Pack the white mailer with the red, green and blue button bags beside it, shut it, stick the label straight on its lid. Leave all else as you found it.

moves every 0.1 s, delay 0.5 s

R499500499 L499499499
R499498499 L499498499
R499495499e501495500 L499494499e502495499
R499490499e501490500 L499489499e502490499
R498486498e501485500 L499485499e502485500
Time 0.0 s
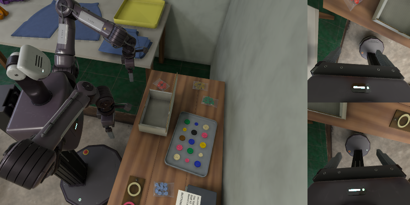C554 R451700362500600500508500400110e425612289 L467707452500600500508500400110e397625479

R498482498e501482501 L499482499e502481500
R499478499e500479501 L499478498e502479499
R499474499e499479501 L498474498e501477498
R499475499e499479500 L499475499e501477498
R499477499e500479501 L499477499e501478498
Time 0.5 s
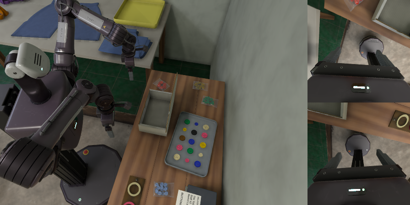C554 R451696362500600500508500400110e425608289 L467703452500600500508500400110e396621479

R499479499e501480501 L499478499e502479499
R499479499e501480501 L499479499e502480499
R499480499e501480501 L499480499e502480500
R499480499e501480501 L499480499e502479499
R499481499e501480501 L498480499e502480499
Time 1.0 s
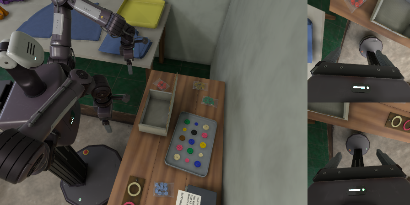C554 R451683362500600500508500400110e424596289 L466690452500600500508500400110e396609479

R499481499e501481501 L498480498e502480500
R499481498e502481501 L499481498e503481500
R499480498e501480500 L499479499e502480499
R499480499e501480501 L499479499e502479499
R498479499e501480501 L499479499e502479499
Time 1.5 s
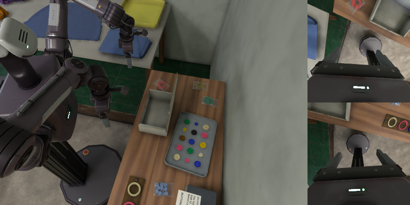C554 R451672362500600500508500400110e424585289 L467679452500600500508500400110e396598479

R498480499e501480501 L499480499e503480499
R499480499e501480501 L499479499e502480499
R499480498e501480501 L499479498e502480499
R499480498e501480501 L499479498e502479499
R499480499e501480501 L498480499e502480500
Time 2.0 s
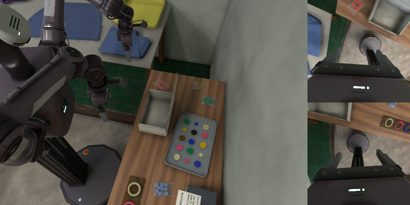C554 R451661362500600500508500400110e424574289 L467668452500600500508500400110e396587479

R499480499e501480501 L498480499e502480500
R498479499e501480501 L499479499e502479499
R498479499e501480501 L499479499e502479499
R499480498e501480501 L499479498e502479499
R499482498e502480501 L498481498e503480500
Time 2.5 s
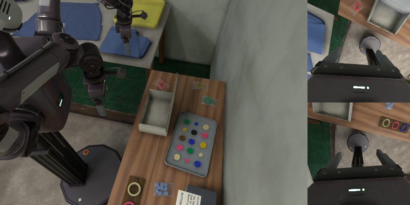C554 R451650362500600500508500400110e424563289 L467657452500600500508500400110e396576479

R499485499e503480501 L498485499e504481501
R499489499e503485502 L499489499e504486501
R499494498e502493501 L499494499e503493500
hold
hold
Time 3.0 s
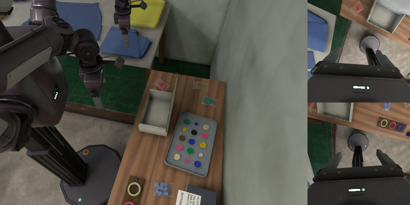C554 R451639362500600500508500400110e424552289 L466646452500600500508500400110e396565479

R498499499
hold
hold
B500502499
B502508495
B505517489
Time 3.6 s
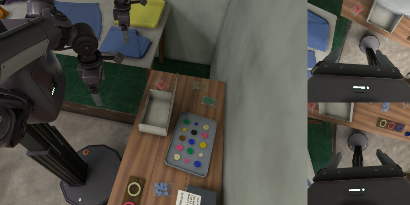C554 R451636362500600500508500400110e425548289 L467643452500600500508500400110e396562479

B507527483
B509535479
B511541475
L499500504 B512547471
B513551468
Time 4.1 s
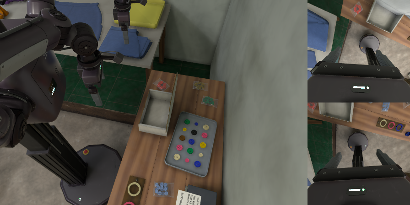C554 R451636363500600500507500400110e424548292 L467643452500600500507500400110e399562482

B515553466
B515554466
B515554466
B514552467
B513548469
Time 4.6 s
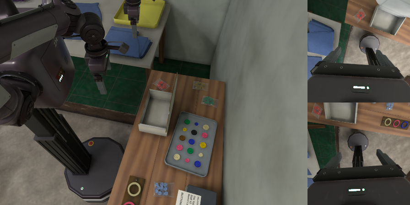C554 R455636379500600500497500400110e421548311 L480643466500600500497500400110e415562503

B512543473
B510538476
B508531481
B505522486
B503513492
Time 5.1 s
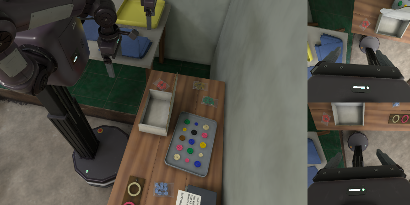C554 R463636398500600500484500401110e420548335 L499643482500600500484500401110e439561526

hold
hold
hold
hold
hold
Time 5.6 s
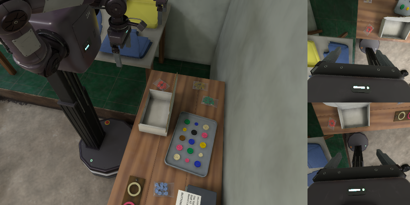C554 R469636409500600500477500403110e420548346 L511643490500600500477500403110e452561537

hold
hold
hold
hold
hold
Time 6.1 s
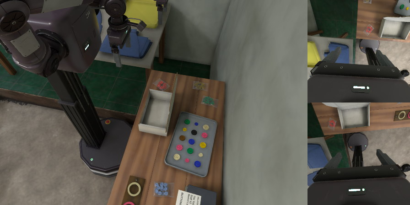C554 R468636408500600500477500403110e421548347 L510643489500600500477500403110e452562537

hold
L499500500
L501501501499501499500
L502502500497502499500
L502502500496502498500
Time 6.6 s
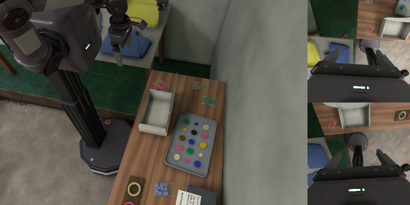C554 R468636409500600500477500403110e421548347 L511643490500600500477500403110e452562537

L503503500495503497500
L504505499493504496500
L506506498492505496500e500520517
L507507497492505495500e500524519
L508508496491505494500
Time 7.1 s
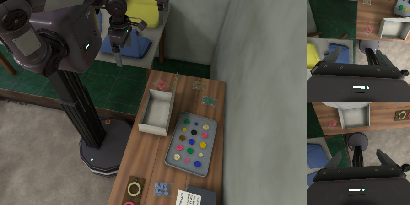C554 R469636409500600500477500403110e421548347 L512644490501600497475497403110e452564539

L509509494490506493500
L509509491489507492500
L509510488488507491500e498539519
L510509485488507490500e500543517
L511509482487507489500e499544514
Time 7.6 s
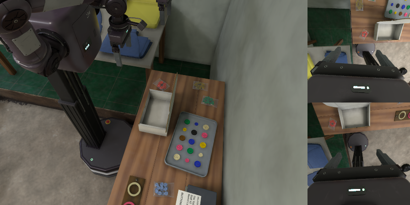C554 R468636409500600500477500403110e421548347 L516648489508598482466486407110e450575549

L511508479487506488500e499546510
L510507475487506488500e501550506
L510505471487506488500
L510502468487506487500e504550498
L509500466487505487500e504552494
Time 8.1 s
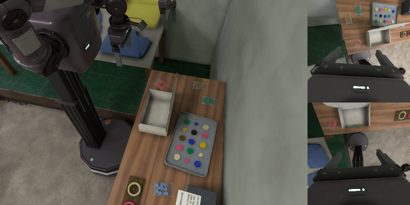C554 R468636409500600500477500403110e421548347 L522653483519589459451473417110e449597558

L508499464488504487500e505552489
L508502466490502488500e505551485
L508508470492500490500e504549481
L509518477496497492500e501548479
L508533485502494495500e498546476
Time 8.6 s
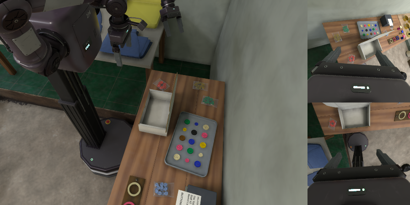C554 R468636409500600500477500403110e421548347 L529656468532570436435467432110e450625559

L504549494507493499500e493543475
L497561502511492503500e488539475
L489568508515492506500e484535476
L483568511517494507500e483530477
L477563512517496507500e482525479
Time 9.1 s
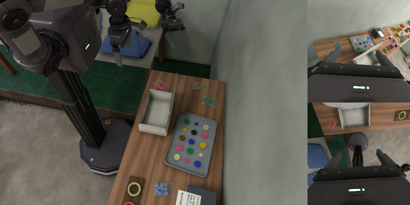C554 R468636409500600500477500403110e421548347 L534663453543554428429471436110e451652548

L473558513516498508500e483520480
L471551512516500508500e484517482
L472543511514500508500e486514484
L473535509512501507500e487512486
L476528507510501506500e489509488
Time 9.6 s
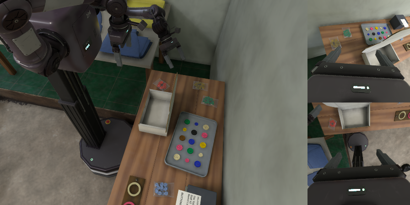C554 R468636409500600500477500403110e421548347 L530698455546573449439484422110e442670536

L479522505508501505500e491507490
L484515504506501503500e494505492
L489510503504501502500e497504494
L494504501502501501500e500502496
L498501500
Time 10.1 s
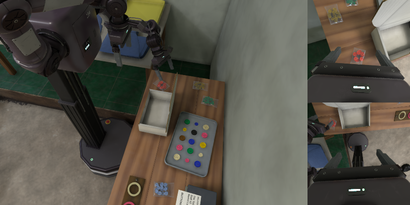C554 R468636409500600500477500403110e421548347 L516723462534589470440496420110e432677528

hold
hold
hold
hold
hold
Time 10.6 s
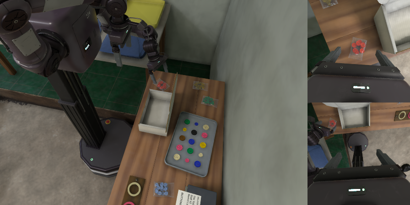C554 R468636409500600500477500403110e421548347 L510729464530593477439500421110e430678526

L498498499
hold
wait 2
L499506499500500500495
L499514499500500500485
L500522499
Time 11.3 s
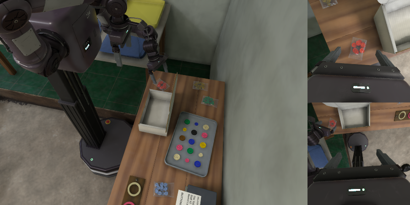C554 R468636409500600500477500403110e421548347 L510729463530593477439500421110e430678526

L500525498500500500482
L500523498
L500518498
L500513499
L500510499
hold
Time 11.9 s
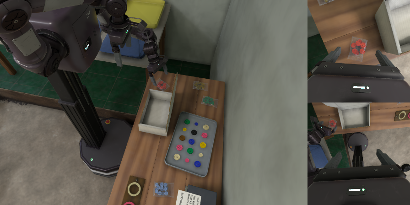C554 R468636409500600500477500403110e421548347 L510736463529593477439500421109e428678527

L499501500
hold
L498499500500500500460
L499499500500500500460
L499499499500500500460
